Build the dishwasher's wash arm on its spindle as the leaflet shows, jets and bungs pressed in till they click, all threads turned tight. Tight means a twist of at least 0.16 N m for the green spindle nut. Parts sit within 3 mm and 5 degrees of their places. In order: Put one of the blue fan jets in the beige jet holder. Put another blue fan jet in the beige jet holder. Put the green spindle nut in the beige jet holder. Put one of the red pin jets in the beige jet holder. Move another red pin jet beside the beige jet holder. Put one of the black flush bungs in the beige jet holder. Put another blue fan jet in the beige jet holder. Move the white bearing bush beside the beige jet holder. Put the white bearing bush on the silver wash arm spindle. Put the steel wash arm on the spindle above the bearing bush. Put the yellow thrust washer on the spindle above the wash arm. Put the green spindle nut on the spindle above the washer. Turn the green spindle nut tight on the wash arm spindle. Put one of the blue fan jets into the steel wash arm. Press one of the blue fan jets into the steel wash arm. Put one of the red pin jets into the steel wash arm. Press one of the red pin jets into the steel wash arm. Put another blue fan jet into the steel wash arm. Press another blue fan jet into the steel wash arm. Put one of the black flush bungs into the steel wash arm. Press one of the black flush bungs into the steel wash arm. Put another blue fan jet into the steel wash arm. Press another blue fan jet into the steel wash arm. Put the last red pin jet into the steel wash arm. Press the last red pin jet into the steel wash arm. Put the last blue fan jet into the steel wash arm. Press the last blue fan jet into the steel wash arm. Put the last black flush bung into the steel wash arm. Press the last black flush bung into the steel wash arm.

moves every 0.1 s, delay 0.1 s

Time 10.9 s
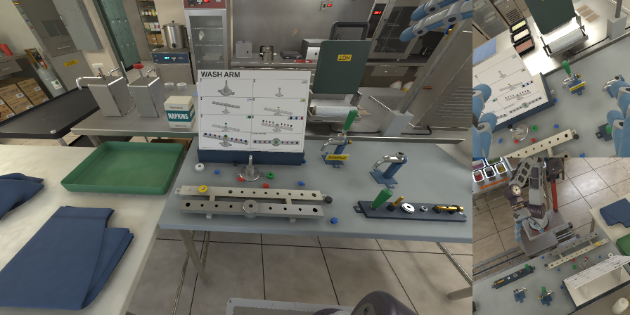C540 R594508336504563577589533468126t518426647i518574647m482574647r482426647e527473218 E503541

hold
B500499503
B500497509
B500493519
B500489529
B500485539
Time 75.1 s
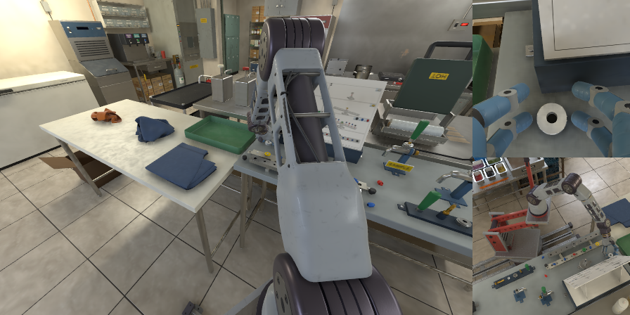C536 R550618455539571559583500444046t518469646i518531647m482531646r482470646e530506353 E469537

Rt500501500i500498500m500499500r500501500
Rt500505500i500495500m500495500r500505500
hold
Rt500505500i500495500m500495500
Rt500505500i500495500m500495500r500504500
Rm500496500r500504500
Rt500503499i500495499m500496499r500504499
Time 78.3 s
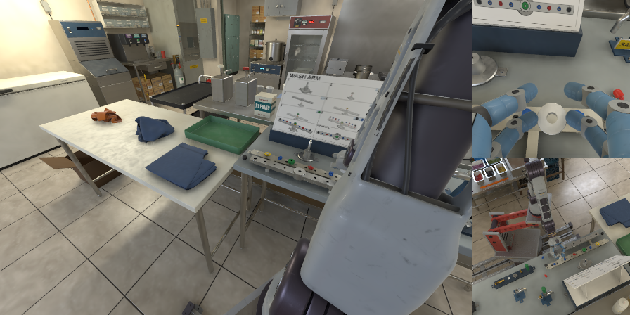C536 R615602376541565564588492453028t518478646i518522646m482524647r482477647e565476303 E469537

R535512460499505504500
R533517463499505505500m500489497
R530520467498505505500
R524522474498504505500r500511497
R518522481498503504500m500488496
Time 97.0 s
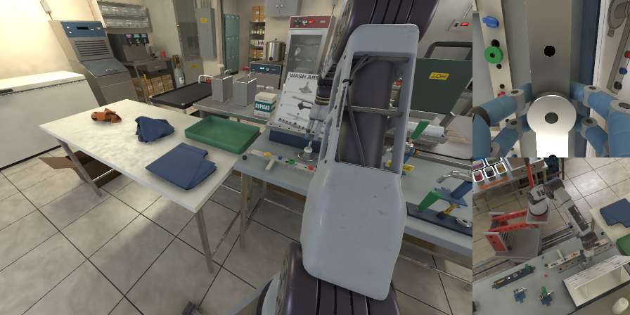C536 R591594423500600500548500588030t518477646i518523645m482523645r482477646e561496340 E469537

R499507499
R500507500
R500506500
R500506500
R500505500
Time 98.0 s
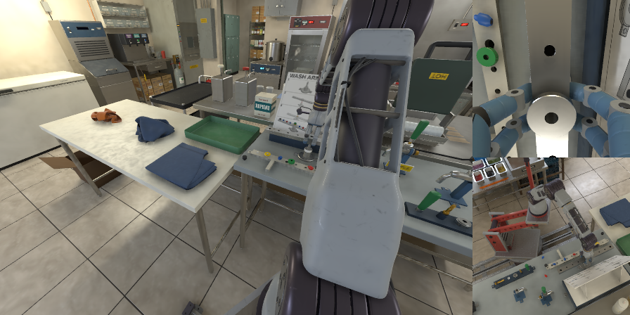C536 R591600423500600500548500588030t518477646i518523645m482523645r482477645e562498342 E469537

hold
hold
R500502500
R500501501
hold
R499501500
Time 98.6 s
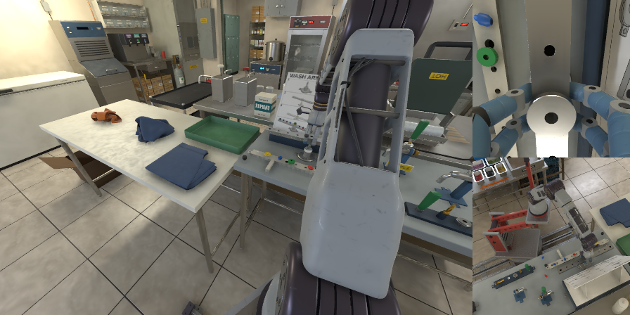C536 R591599423500600500548500588030t518477646i518523645m482523645r482477645e562498342 E469537

hold
R499501499
hold
R500501498
hold
R501501499
hold
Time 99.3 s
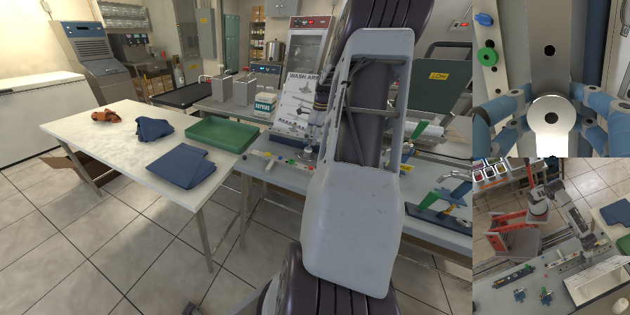C536 R591599423500600500548500588030t518477646i518523645m482523645r482477645e562497341 E469537

R501501500
R501501501
R500501501
hold
R500501500
R500502500
R500504500
hold
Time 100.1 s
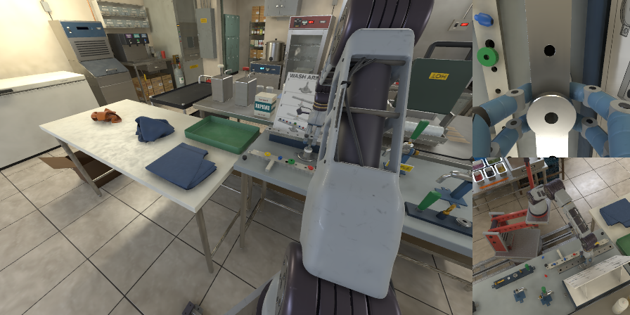C536 R591600423500600500548500588030t518477646i518523645m482523645r482477645e562498341 E469537

hold
R501502501
R501501502
R500500502
R499501501t500524490i500467486m500468486r500534484
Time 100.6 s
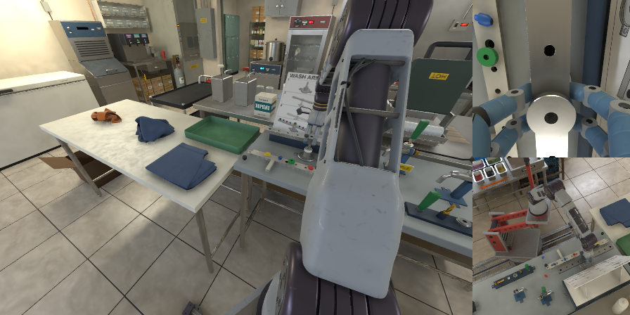C536 R591599423500600500548500588030t518477646i518523645m482523645r482477645e562498342 E469537

R498501500
hold
R499501499
R500501498
hold
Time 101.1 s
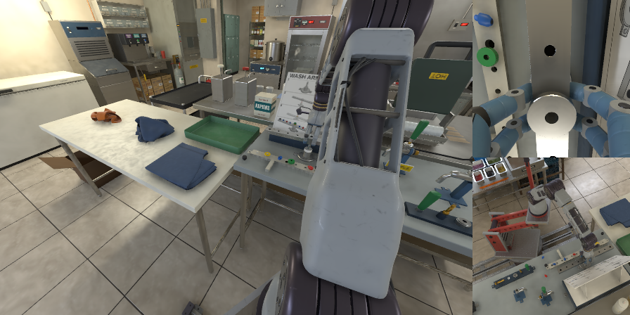C536 R591599423500600500548500588030t518478646i518523646m482523645r482478645e561497341 E469537

R501501499
R502501500t500523490i500466484m500467485r500533484
hold
R501501501
R500501502
R500501501
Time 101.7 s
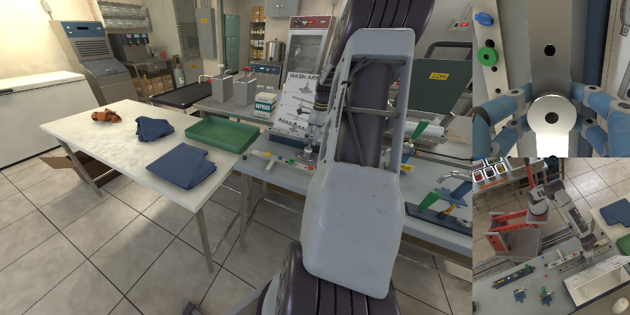C536 R591599423500600500548500588030t518478646i518523646m482523645r482477645e562498342 E469537

R499501500
R500503500
R500504500
R500504500
hold
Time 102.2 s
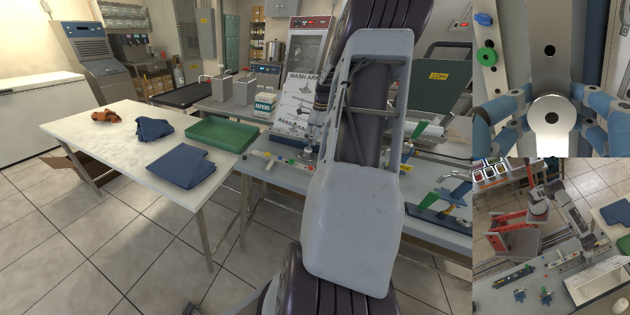C536 R591600423500600500548500588030t518478646i518523646m482523645r482478645e562498342 E469537

hold
R500500500
R500497500
R500496500
R501496500
hold
R501498500
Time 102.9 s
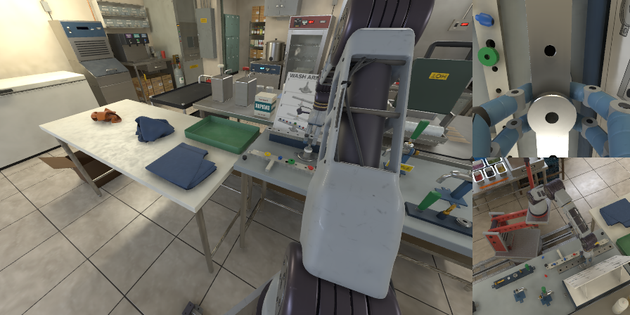C536 R591599422500600500548500588030t518478646i518523646m482523645r482478645e562497341 E469537

R500500500
R500502500
R500503500
R500503500
hold
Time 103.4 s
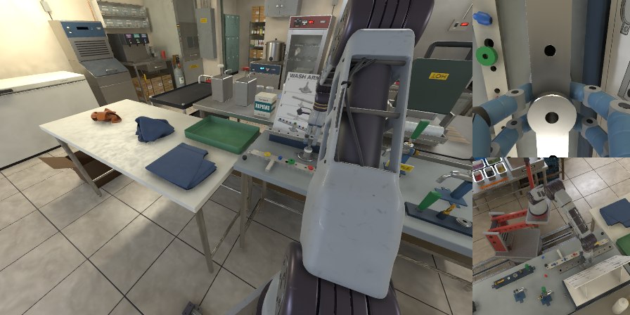C536 R591600423500600500548500588030t518478646i518523646m482523645r482478645e562498342 E469537

hold
hold
R500505500
R500511500
R500514500
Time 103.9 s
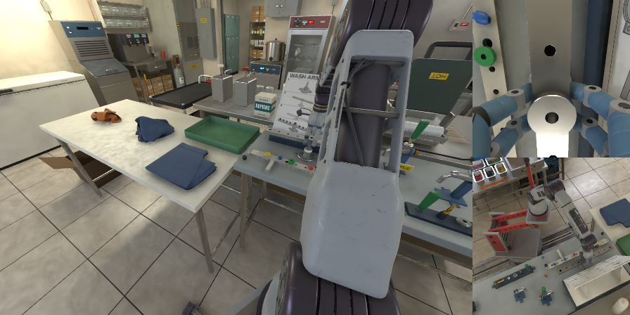C536 R591603423500600500548500588030t518478646i518523646m482523645r482478645e562499343 E469537

R500511500
R500509500
R500507500t500518493i500474490m500474490r500526489
R500503500t500506498i500491497m500491497r500509497
Rt500499500i500500501m500500501r500500501
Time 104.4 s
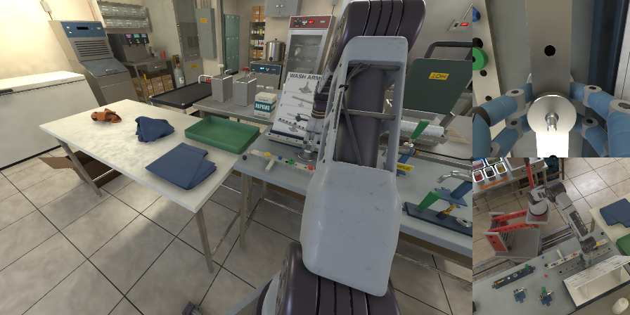C536 R591608423500600500548500588030t518477646i518523646m482523646r482477645e563500344 E469537

Ri500501500m500501500r500499500
hold
Rt500500499i500500499m500500499r500500499
Rt500498500i500502500m500502500r500498500
Rt500497500i500502500m500502500r500498500
hold
Ri500502500
Rm500501500r500498500
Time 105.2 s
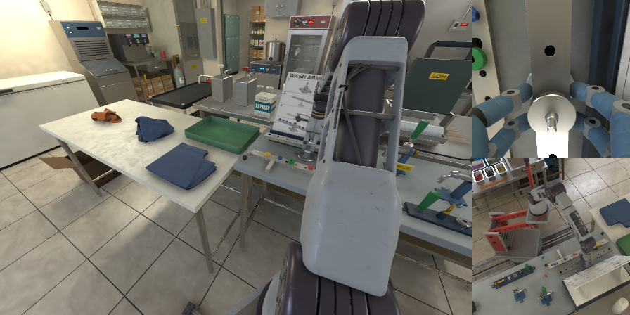C536 R591608423500600500548500588040t518472646i518528646m482527646r482473646e563500344 E469537

Rt500499500m500501500
hold
Rt500499501m500501501r500499501
hold
R500499500r500500501
R499492500t500501500r500501500
R499483500m500499500
R496474500502502500500
R491469499505505499500
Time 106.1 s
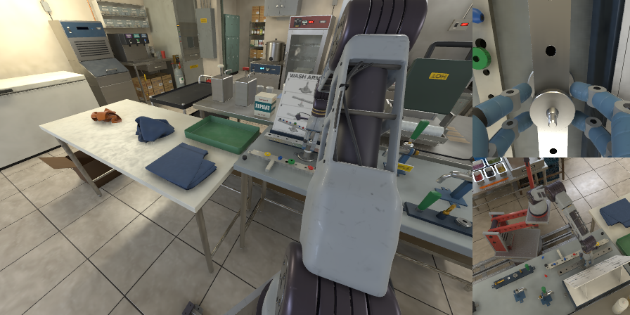C536 R591603423500600500548500587041t518472647i518528646m482528647r482472647e562498342 E469537

R477470497511510498500
R463476496518516497500
R455484495523522499500
R453491494525524503500
R455496494526524507500
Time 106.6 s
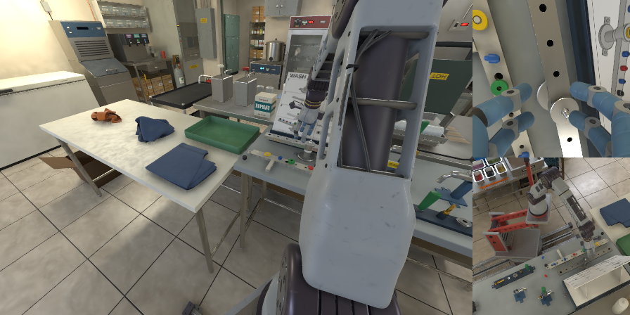C536 R575591422506596527569476568040t518472647i518528646m482528647r482472647e550482324 E469537

R458497494526523509500
R467499495521519510500
R474500496516513510500
R480501497513511509500
R480502497512510508500
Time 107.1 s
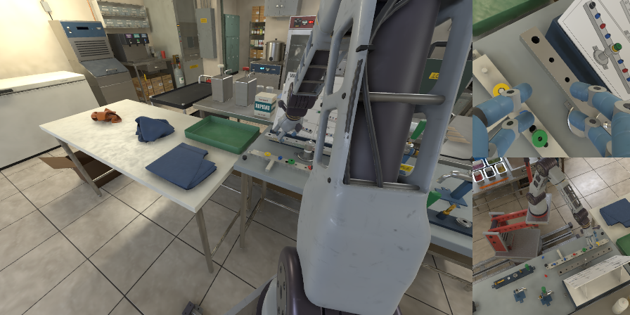C536 R558590420507581558591470530040t518472647i518528646m482528647r482472647e543476313 E469537

R478508497512511511500
R475513496513511514500
R474519496513511515500
R479525497510510515500
R484528497507509513500
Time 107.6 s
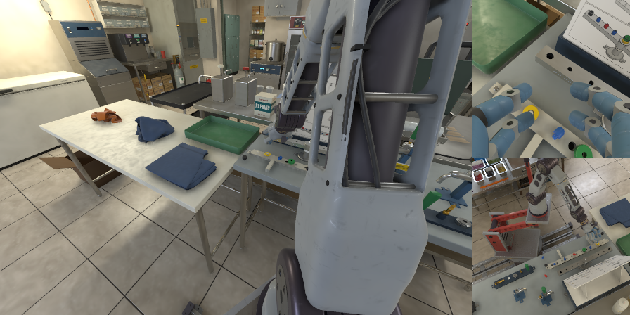C536 R546596418505568573599487506040t518472647i518528646m482528647r482472647e539478318 E469537

R488525498505507510500
R491519499503504507500
R496511500
R499504499
R500500500500500500500
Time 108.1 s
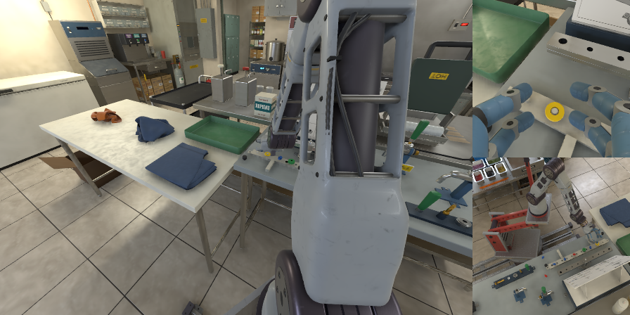C536 R542606418503564577600500497040t518472647i518528646m482528647r482472647e538482325 E469537

hold
R501502501
R503509505500501500500
R505516510
R504519511
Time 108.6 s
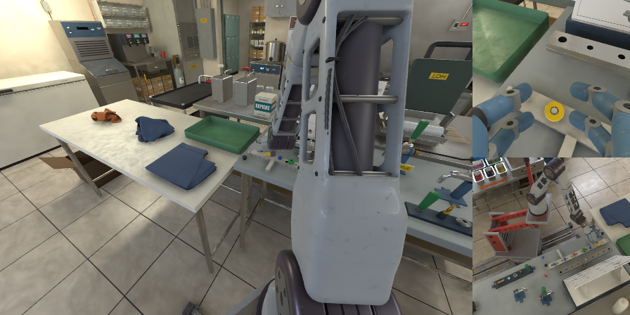C536 R543608419503564577600500496040t518472647i518528646m482528647r482472647e539484329 E469537

R502516510
R500512507
R500507504
hold
R500501501
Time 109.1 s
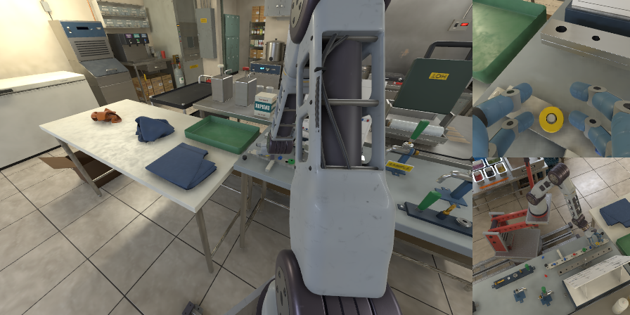C536 R543614423503564577600500496040t518472647i518528646m482528647r482472647e539488335 E469537

Rm500499500
Rt500504500i500497501m500495500r500504500
Rt500505500i500493500m500494500r500505500
Rt500505500i500495500m500494500r500505500
Rt500505500i500495500m500494500r500505500
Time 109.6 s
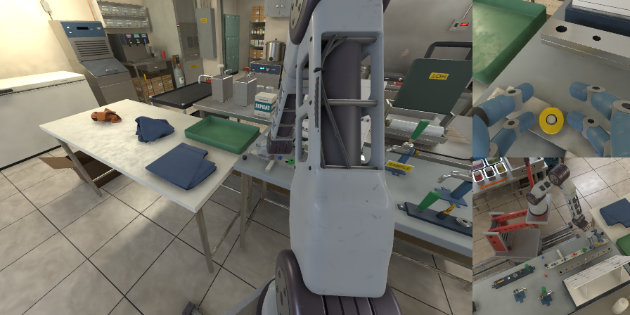C536 R543614423503564577600500496033t518476647i518525647m482524647r482475647e539488335 E469537

Rt500504500i500495500r500505500
Rt500504499i500494499m500494498r500505499
Rt500505498i500491497m500491497r500508497
Rr500508497
R501495499t500499501i500501501m500499500r500503500
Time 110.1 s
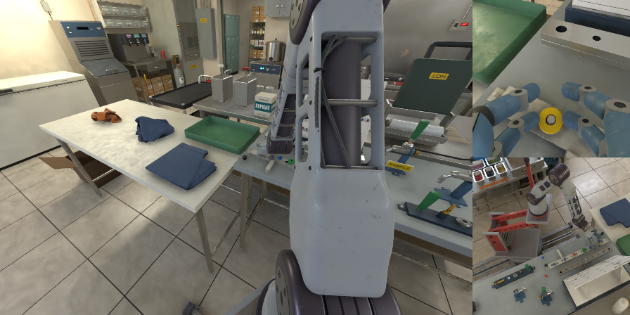C536 R543614423503564577600500496018t518483645i518516645m482519646r482479646e539488335 E469537

R503487499
R510481498501501500500
R520479497501502500500m500499500r500504500
R531480494501503501500
R540480493500505502500m500498499r500504499
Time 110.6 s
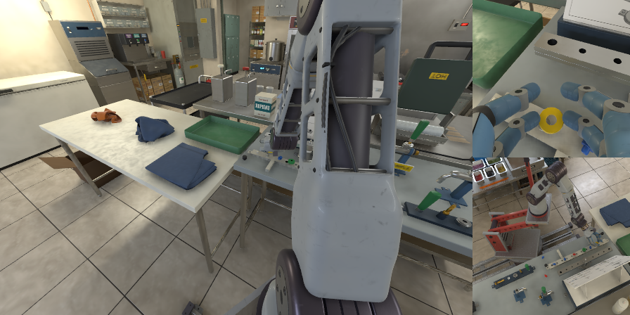C536 R549607422505564577600500494022t518481647i518518647m482521647r482479647e543483327 E469537

R546481493499505501500m500497499r500504499
R549481492499505501500
R549481492499505500500m500496499r500504499
R547482492499505499500
R542483493500504499500m500495499
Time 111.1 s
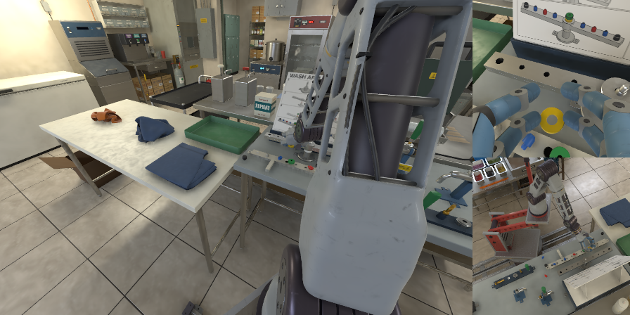C536 R573597418510564576599502485022t518481647i518518647m482521647r482480647e551479318 E469537

R537486494500504499500
R530488496500504499500r500505498
R523491497500504499500m500495499
R514494497m500494498
R506497499500501499500
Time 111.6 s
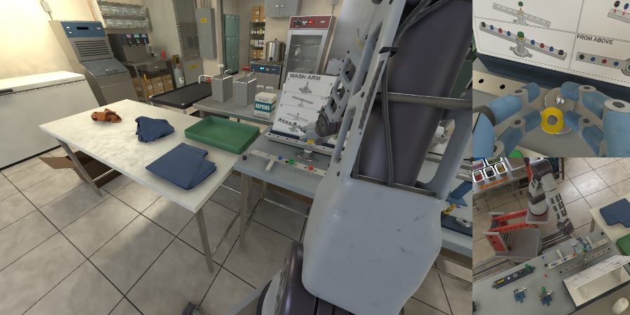C536 R589591416516564575598501479022t518481647i518518647m482521647r482481647e555477313 E469537

hold
Rm500493498
hold
R501502504
R503503512m500493498r500506498
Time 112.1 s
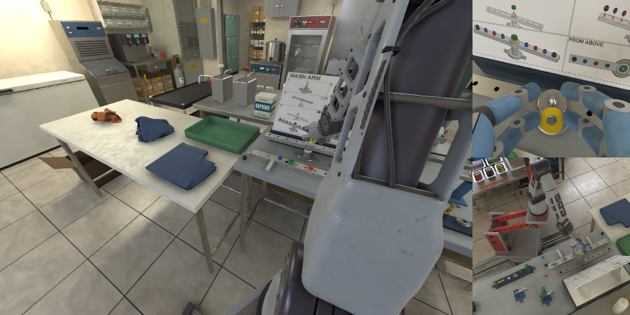C536 R590590416516564575598500479022t518481647i518518647m482520647r482480647e555477314 E469537

R504505518
R505505519
R504505515
R503506510m500492498
R501507505r500507498
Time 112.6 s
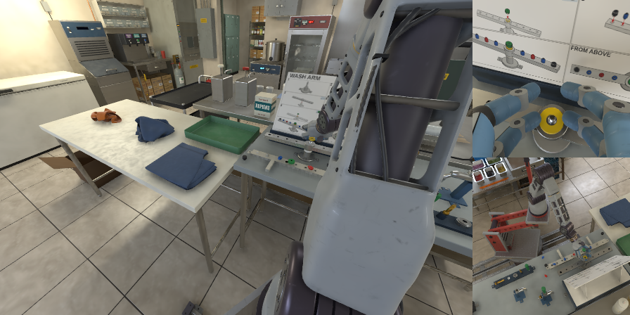C536 R592593424516564575598500479022t518481647i518518647m482520647r482480647e557481320 E469537

R501508502
R500507500
R500508500
R500507500
R500507500m500492497
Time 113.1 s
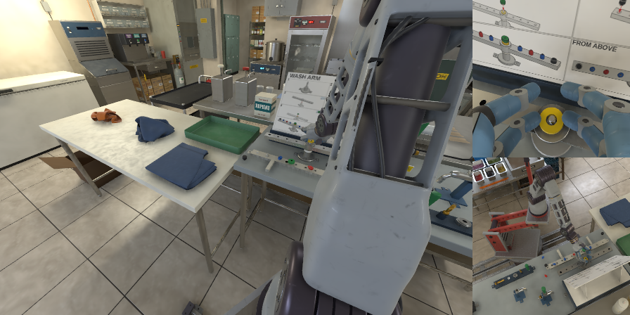C536 R592597424516564575598500479022t518481647i518518647m482520647r482480647e559483323 E469537

R500504500r500508498
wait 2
Rt500498500i500503500m500494498r500506498
Rt500495500i500506500m500498498r500502499
Rt500491500i500509500m500502499r500497499
Rt500491500i500510500m500506499r500493499
